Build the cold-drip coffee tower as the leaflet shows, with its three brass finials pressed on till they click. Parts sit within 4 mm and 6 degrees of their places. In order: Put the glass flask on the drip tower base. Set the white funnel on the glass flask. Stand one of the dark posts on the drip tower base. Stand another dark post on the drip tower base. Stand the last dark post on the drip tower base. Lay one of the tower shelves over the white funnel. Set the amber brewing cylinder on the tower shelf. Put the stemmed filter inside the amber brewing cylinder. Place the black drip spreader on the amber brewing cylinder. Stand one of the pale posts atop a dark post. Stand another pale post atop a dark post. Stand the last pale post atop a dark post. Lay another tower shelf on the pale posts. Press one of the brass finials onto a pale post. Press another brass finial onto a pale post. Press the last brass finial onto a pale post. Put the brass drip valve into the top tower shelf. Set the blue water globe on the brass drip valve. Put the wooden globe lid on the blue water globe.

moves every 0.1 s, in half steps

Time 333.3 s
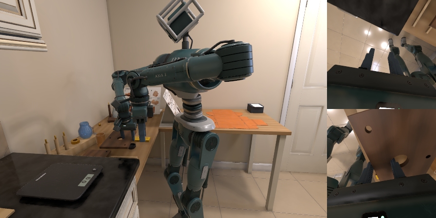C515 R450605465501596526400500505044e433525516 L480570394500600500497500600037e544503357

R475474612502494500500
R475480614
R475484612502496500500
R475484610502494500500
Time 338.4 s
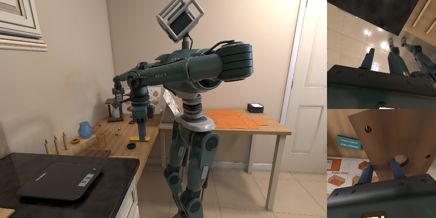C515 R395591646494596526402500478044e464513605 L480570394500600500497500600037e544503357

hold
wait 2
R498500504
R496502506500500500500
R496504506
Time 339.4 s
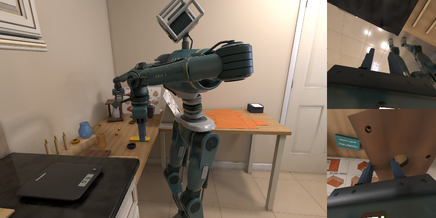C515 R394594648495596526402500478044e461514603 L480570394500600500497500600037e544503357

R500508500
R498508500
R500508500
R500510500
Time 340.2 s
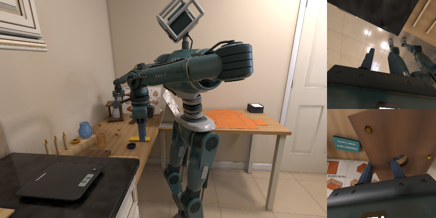C515 R394598648495596526402500478044e459515602 L480570394500600500497500600037e544503357

hold
R500502500
hold
hold
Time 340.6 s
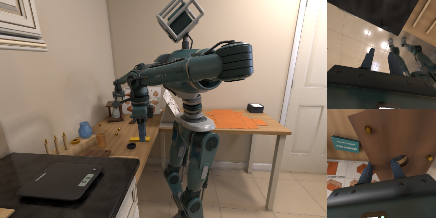C515 R394599648495596527402501478044e459516602 L480570394500600500497500600037e544503357

R500502498498500500516
hold
hold
hold
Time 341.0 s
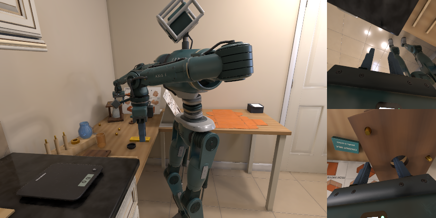C515 R394599647495596526402500478060e459516602 L480570394500600500497500600037e544503357

R500488502
R500466502
R502438494498502500520
R501418484496508498500
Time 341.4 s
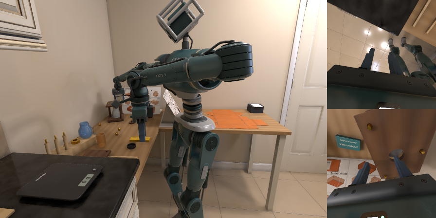C515 R394590647495597525402500479068e462514604 L480570394500600500497500600037e544503357

R503424460494516498500
R503450424490524497500
R503478400488528497500
R505498389488530499500
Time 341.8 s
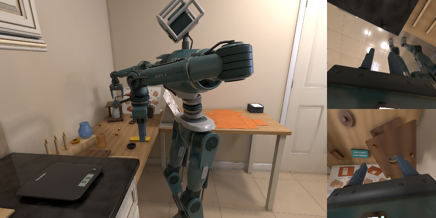C515 R395581631500598519400500497080e467512607 L480570394500600500497500600037e544503357

R505508387488530499500
R505512387486530499500
R503514388486530501500
R503514388486530503500
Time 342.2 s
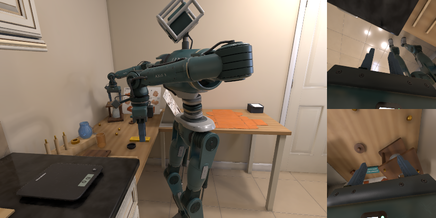C515 R395584607502600510402500518080e468512608 L480570394500600500497500600037e544503357

R503514388486530503500
R503514388484530503500
R501514388486530503500
R501514388486530505500
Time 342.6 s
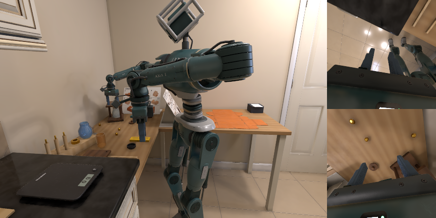C515 R396587584500600500408500539080e465512606 L480570394500600500497500600037e544503357

R499512390488530505500
R501512390488530507500
R499512390488530507500e475494482
R499514388488530507500e470492478
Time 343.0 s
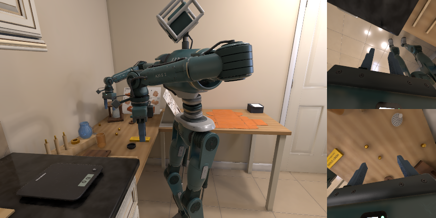C515 R396589561495600492418500558080e460511603 L480569394500600500497500600037e544503357

R499514390489530509500e466490470
R501514390489530509500
R499510392489530509500
R499512390491530509500
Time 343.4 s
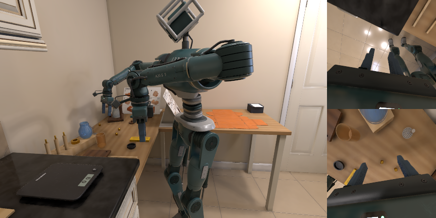C515 R396592538486598487432500574080e452510597 L480570394500600500497500600037e544503357

R497512390491530511500
R497512392493530511500
R499516394493530511500e450500435
R497520394493532513500e447502423
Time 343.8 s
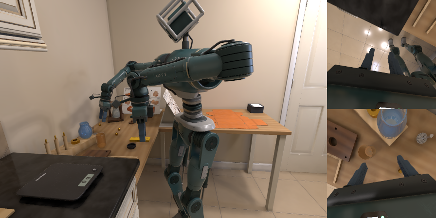C515 R395596515476596486449500586080e442511585 L480570394500600500497500600037e544503357

R498526406493528511500
R499534420495524508500
R498540444496518506500
R500540468
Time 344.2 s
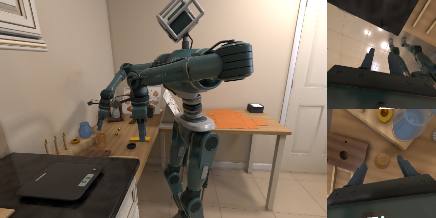C515 R395603500468594487463500593080e434514570 L480570394500600500497500600037e544503357

R499530488
R500514496
hold
hold
hold
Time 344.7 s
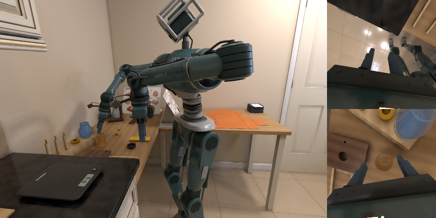C515 R395606499468594487463500593080e433516568 L480570394500600500497500600037e544503357

R500518504
R501538508
R502554506
R500556502
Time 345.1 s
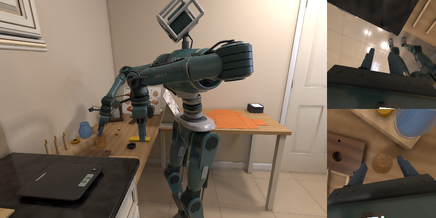C515 R395614500468594487463500593080e433520567 L480570394500600500497500600037e544503357

R500548500e497520484
R500534502e497510488
R500516500
hold
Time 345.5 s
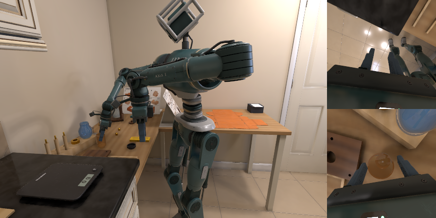C515 R395620500468594487463500593080e433523564 L480570394500600500497500600037e544503357

hold
R500500500500500500493
hold
hold
R500500500500500500493
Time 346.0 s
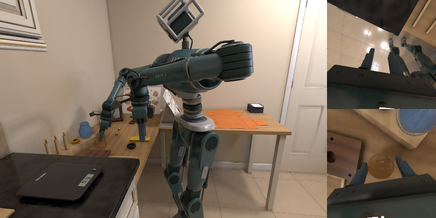C515 R395620500468594487463500593073e433523564 L480570394500600500497500600037e544503357

hold
R500500500500500500493
hold
R500500500500500500493
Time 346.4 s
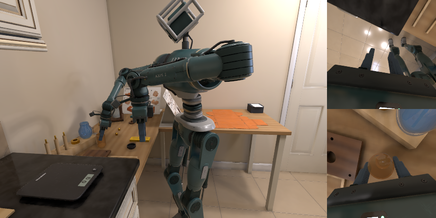C515 R395620500468594487463500593058e433523564 L480570394500600500497500600037e544503357

hold
hold
hold
R500500500500500500493
R500500500500500500504
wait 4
R500476500
R500450502500502500500
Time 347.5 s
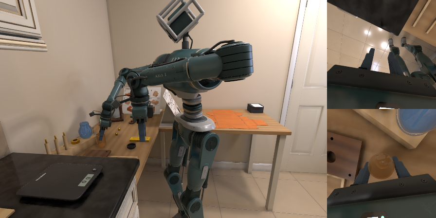C515 R395618500468594487463500593057e433522565 L480570394500600500497500600037e544503357

R501420508500506500500
R501406518500510500500
R497404540500514500500
R494416565500514500500e528458564
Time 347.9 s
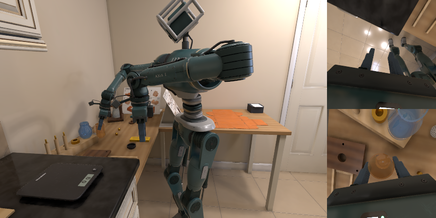C515 R395600504467594489469500595057e435514573 L480570394500600500497500600037e544503357

R494434585500516500500e541466573 Le500498500
R492452599500516500500e549478575
R493468607500516500500e555492575
R491474609500516500500
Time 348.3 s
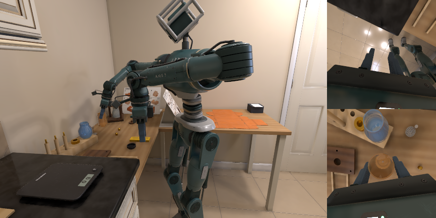C515 R393589524466594493480500598057e445509589 L480570394500600500497500600037e544503357

R493476609500516500500
R491478609500516500500
R491478609500516500500
R491478611500518500500
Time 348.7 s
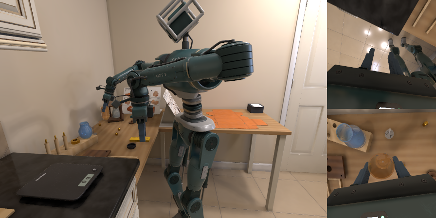C515 R392585546466594497492500600057e458510602 L480570394500600500497500600037e544503357

R491476609500516500500
R493476609502516500500
R493478611500516500500
R493478611500516500500
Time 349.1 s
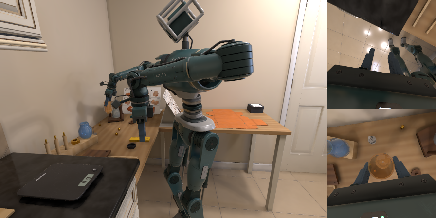C515 R390580569465594501503500600057e470512609 L480570394500600500497500600037e544503357

R491478611500516500500
R491478609500516500500
R491478609500518500500
R493476609502518500500e520510507
